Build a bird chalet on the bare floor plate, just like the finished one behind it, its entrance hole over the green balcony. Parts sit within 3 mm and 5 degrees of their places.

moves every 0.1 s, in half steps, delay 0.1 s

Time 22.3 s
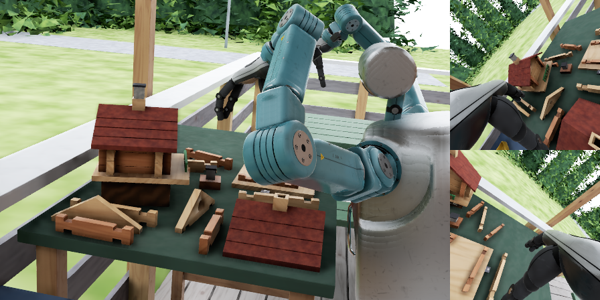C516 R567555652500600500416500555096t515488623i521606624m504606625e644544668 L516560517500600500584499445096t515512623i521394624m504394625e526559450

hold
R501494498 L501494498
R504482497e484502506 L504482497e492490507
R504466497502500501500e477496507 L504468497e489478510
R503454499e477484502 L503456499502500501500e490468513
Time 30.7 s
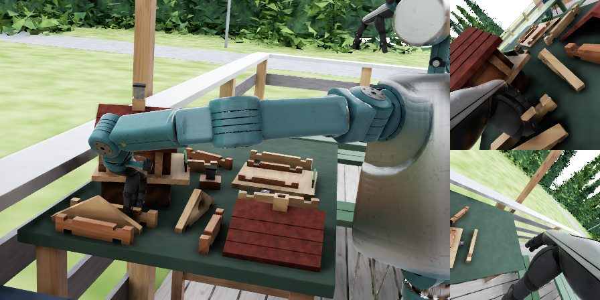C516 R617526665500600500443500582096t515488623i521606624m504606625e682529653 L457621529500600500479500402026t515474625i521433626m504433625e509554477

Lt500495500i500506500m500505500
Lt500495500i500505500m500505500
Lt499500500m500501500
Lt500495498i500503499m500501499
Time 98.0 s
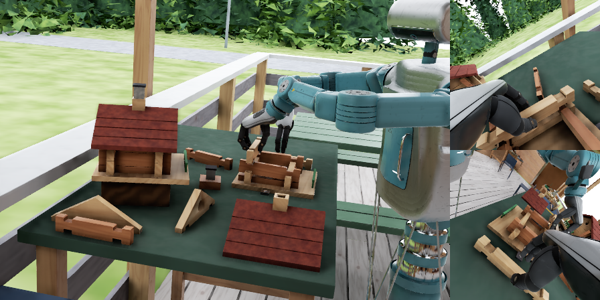C516 R558614668500600500472500404038t515520624i521573625m504573625e609567747 L531605629508597525598497483013t516470625i521442625m505441625e581557545

L500510500
L500510500
L500512500
L500512500
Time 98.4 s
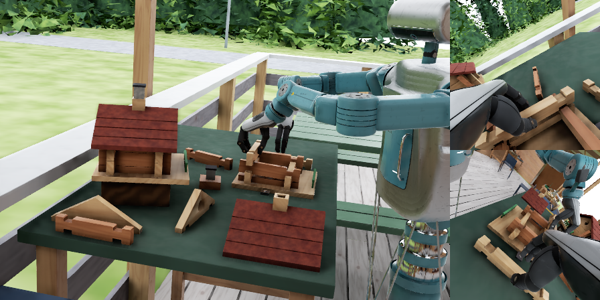C516 R558614669500600500472500404038t515520624i521573625m504573625e609567747 L531608629508596526598496483013t516470625i521442625m505441625e581558544

L500510500
L500510500
L501514498
L500500500m500502500
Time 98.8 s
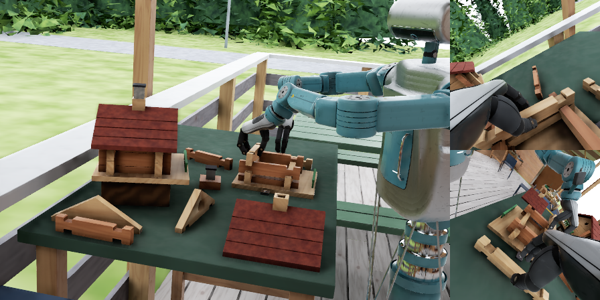C516 R558614668500600500472500404038t515520624i521573625m504573625e609567747 L531609629508596526598497483013t516470625i521443625m505441625e581559545

hold
hold
hold
hold
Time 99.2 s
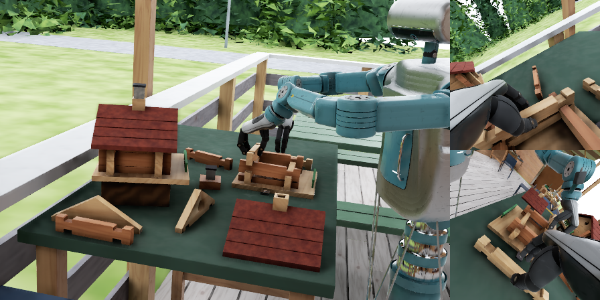C516 R558614668500600500472500404038t515520624i521573625m504573625e609567747 L531609629508596526598496483013t516470625i521443625m505441625e581559545

hold
R500484500 L501484498
R498468495 L499464497
R494454475499498502500 L494438490
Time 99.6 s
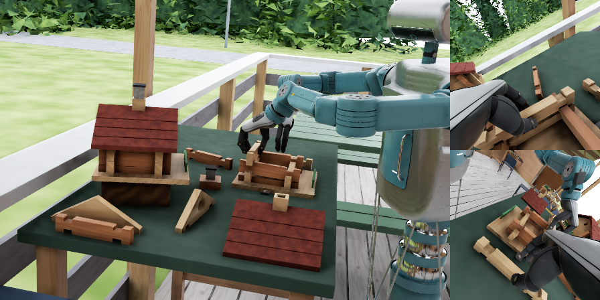C516 R558611668500600500472500404038t515520624i521573625m504573625e608567747 L531607629508596526598496483014t516470625i521443625m505441626e581559544

R488450450 L486426478503500499500
R482454425496496503500 L468436451505502498500
R477464409496496505500 L451456426507502499500e515484454
R475474404496496505500 L443476411510500498500e516494452
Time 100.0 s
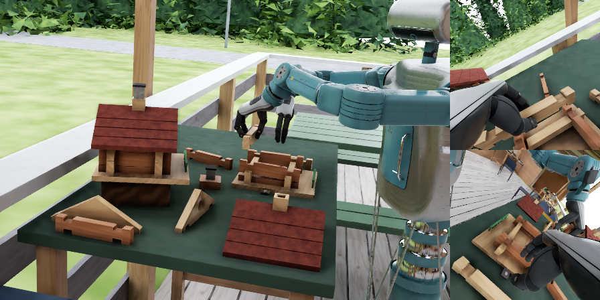C516 R555601656498600498474498403038t515520624i521573625m504573625e600566741 L526593621509595528598496482014t516470625i521443625m505441626e582553541

R476480402496494505500 L441486410510500498500
R475486399496494505500 L445494416507500499500
R475492399496496505500e446500423 L450494423504500500500
R477498400494496504500e453500422 L461494437
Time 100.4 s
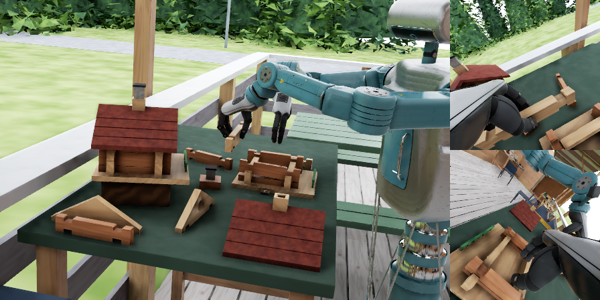C516 R549597634496600495478495403038t515520624i521573625m504573625e586568725 L514590603510593534598496482014t516470625i521443625m505441626e585553532

R476502402494494504500 L470492452502500501500
R478508412496496505500 L479494470
R481514424496496505500 L488496483
R486522447 L494496493
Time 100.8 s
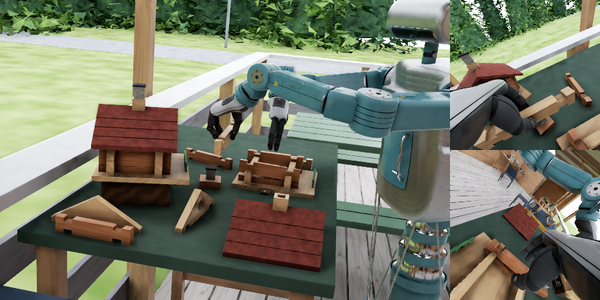C516 R544598614494599492481491402038t515520624i521573625m504573625e577568708 L508589593510593536598497481014t516470625i521443625m505441626e586554530

R491530467
R496528485 L500500500
R500520496
R499510502499500502500
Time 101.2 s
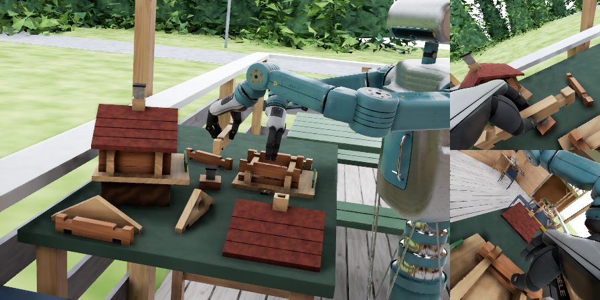C516 R543604607493599491482490402038t515520624i521573625m504573625e575571700 L507588593510593535598497481014t516470625i521443625m505441626e586554530

hold
hold
hold
R500510500
R499524497
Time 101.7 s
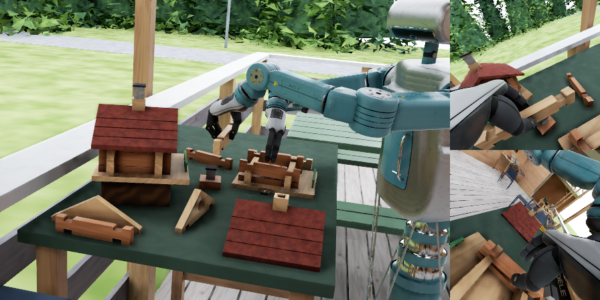C516 R542605607492599491482490402038t515520624i521573625m504573625e575572701 L507589593510593535598497481014t516470625i521443625m505441626e586554530

R497532496
R497532496t500503500i500497500m500497500
R499524497t500505500i500495500m500495500
R501516498i500495500m500495500
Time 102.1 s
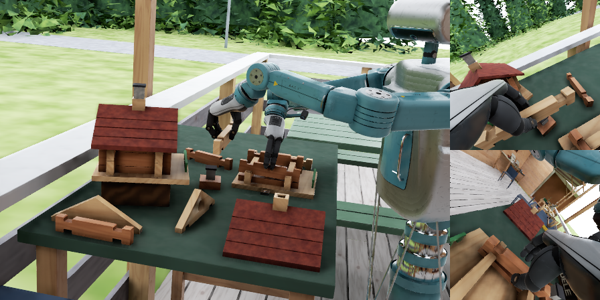C516 R542611607492599491482490402037t515521624i521573625m504573625e576575700 L507589593510593535598497481014t516470625i521443625m505441626e586554530

R500508500t500504500i500495500m500495500
Rt500503500i500495500m500495500
Rt500503500i500495500m500495500
Rt500503500i500495500m500495500
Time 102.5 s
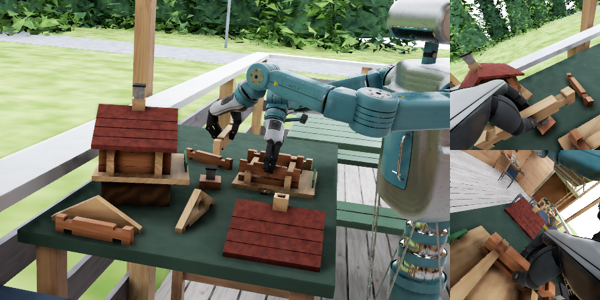C516 R542613606492599491482490402025t516526624i521566625m504566625e577576700 L507589593510593535598497481014t516470625i521443625m505441626e586554530

Rt500503500i500495500m500495500
Rt499503500i500494500m500495500
Rt499504500i500494500m500495500
Rt500499500i500499500m500495500
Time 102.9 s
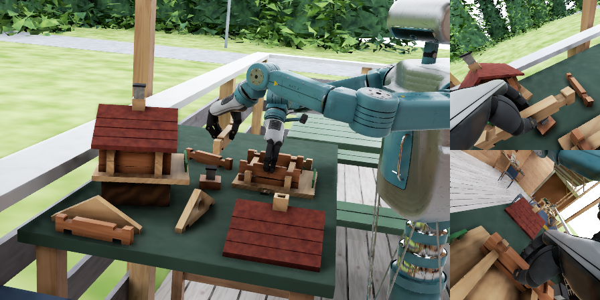C516 R542613606492599491482490402016t515529624i521560626m504560625e577576700 L507589593510593535598497481014t516470625i521443625m505441626e586554530

Rt500503499i500497498m500499499
Rt501508498i500494498m500499499 Lt500487497
Rt501514496i500492497m500498498
R500498500501500498500t501513497
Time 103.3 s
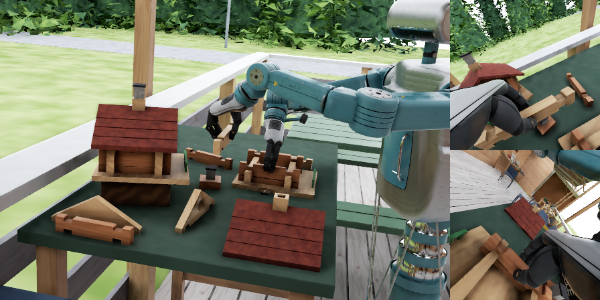C516 R542613606492599491482490402015t515529624i521558625m504558625e577576700 L507589593510593535598497481014t516470625i521443625m505441626e586554530

R501488498505500498500i499492497m500496498
R501478498510500498500
R501476498512500497500
R499478497510500498500
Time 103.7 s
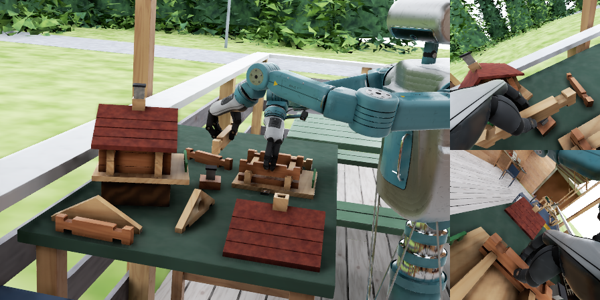C516 R542610606493600495482494402013t515530624i521558625m504559625e575574698 L507589593510593535598497481014t515470625i521443625m505440626e586554530

R497484496507500499500
R499490497
Lt502487496
R500498500
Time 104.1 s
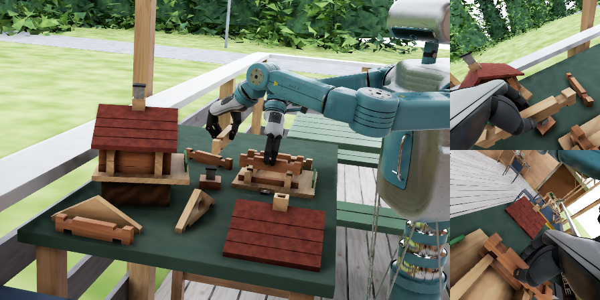C516 R542607606495600500482499402013t515530624i521558625m504558625e574570695 L507589593510593535598497481014t515470625i521443625m505440626e586554530

hold
hold
hold
R500504500498500499500
R500508500496500498500
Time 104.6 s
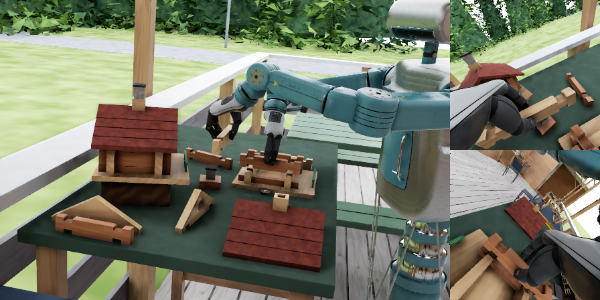C516 R542607606495600500482499402013t515530624i521558625m504558625e574570695 L507589593510593535598497481014t516470625i521443625m505440626e586554530

R500510500
R500510500
R502512501
R502512501
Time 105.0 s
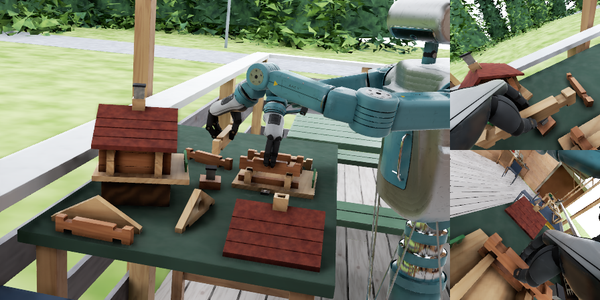C516 R542609606495600499482498402013t515530624i521558625m504558625e574572696 L507589593510593535598497481014t516470625i521443625m505440626e586554530

R500510500
R498510499e500496500
R500510500
R499510502
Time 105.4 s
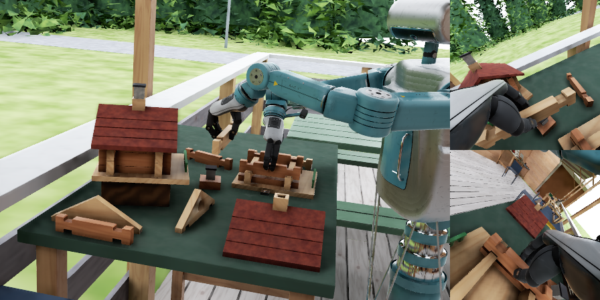C516 R542611606495600499482498402013t515530624i521558625m504558625e575573696 L507589593510593535598497482014t516470625i521443625m505440626e586554530

R500512500
R500508500
hold
R500504500
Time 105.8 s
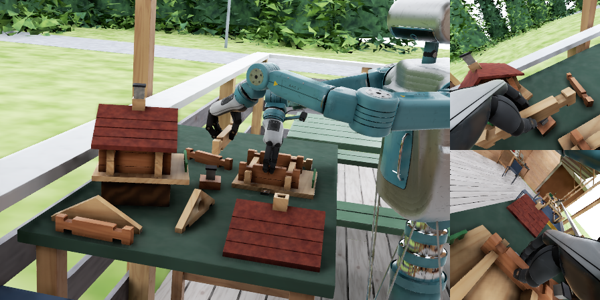C516 R542613606495600498482498402013t515530624i521558625m504558625e575573696 L507589593510593535598497481014t516470625i521443625m505440626e586554530

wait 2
Rt501508498i500495498m500498499
R502502501t500502500i500499500m500499500
R502500501t500499500i500501500m500501500
R500496500t500499500i500501500m500502500
R500482500t500498500i500502500m500502500
R501466503t500498500i500502500m500503500
R505452522t500494500i500509500m500509500
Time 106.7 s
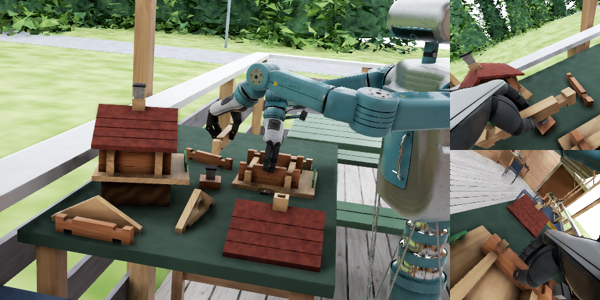C516 R542611606495600499482498402018t515528624i521560626m504560625e575572696 L507589593510593535598497481014t516470625i521443625m505440626e586554530

R512448545501502498500t500491500i500512500m500512500 L501500503
R518458573501504498500t500494500 L509502513
R524476593502504496500 L518506528
R526490603502506496500 L531508546
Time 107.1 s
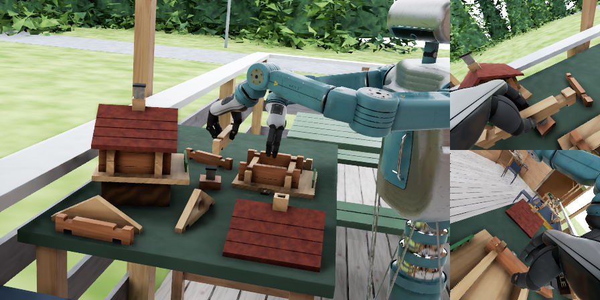C516 R544601615496600499481498402036t515520624i521571626m504572625e576568705 L508589594510593535598497482014t516470625i521443625m505440626e586554530

R527498606500506496500 L542508564498500499500
R529504607500506496500e555494595 L550506577498498499500e492490516
R527508606 L555506584497498501500t503487496m499503498
R525514605501504498500 L557510585496498500500
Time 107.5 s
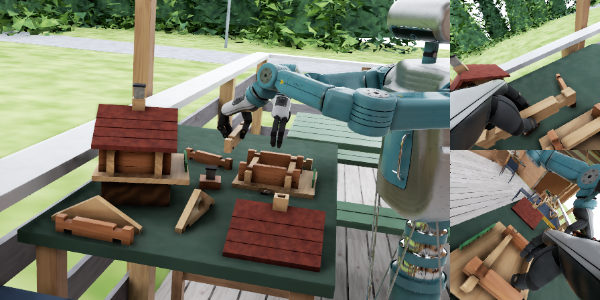C516 R550600638498600499476499403038t515520624i521573626m504573625e586568725 L516590607510593535598496482014t516470625i521443625m505440626e585553532

R526520603502506496500 L554516581496498500500
R524526593 L546528571497498501500
R520532578502504496500 L536540555
R513538553 L521546530500498500500
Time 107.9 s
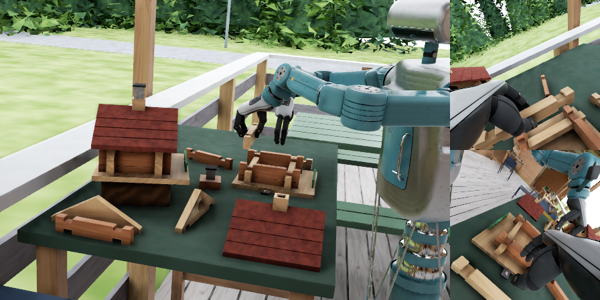C516 R556604660499600500473499404038t515520624i521573626m504573625e601567742 L528594624508594532599497484013t517470625i521443625m504441625e582554539

R508540530 L509546513e498516508
R503534512 L503534504e500510504
R500522504 L500520500
R500510500 Lt501487497
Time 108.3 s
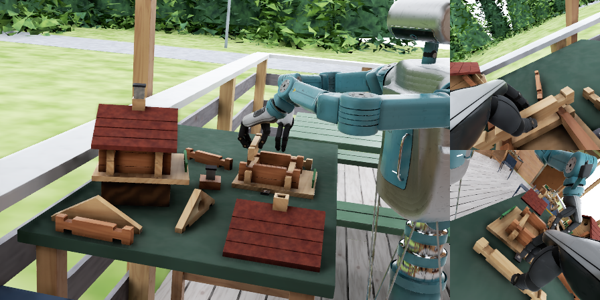C516 R558612668500600500472500404038t515520624i521573626m504573625e608567746 L531603628508594532599497485013t517470625i521443625m504441625e582558542

hold
L500500500
L500500500
R500500500
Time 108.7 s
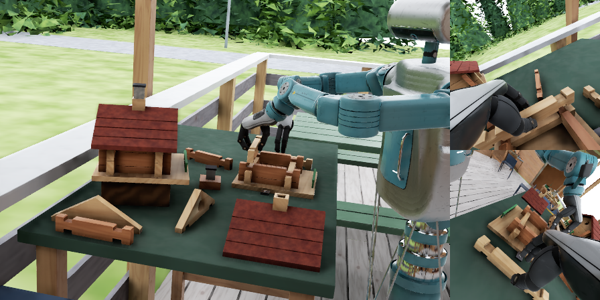C516 R558614668500600500472500404038t515520624i521573626m504573625e608568746 L531605628508594532599497485013t516470625i521443625m504441625e582558542

L500502500500502500500
L500504500502504501500
L500506500502504501500
L500506500502504501500
L500508500
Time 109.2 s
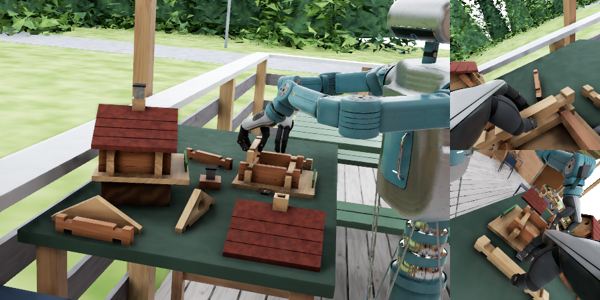C516 R558614668500600500472500404038t515520624i521573626m504573625e608568746 L531605628508594533598497483013t516470625i521443625m504441625e582559541

L500510500
L500510500t500487497m501502500
L500510500
L500510500
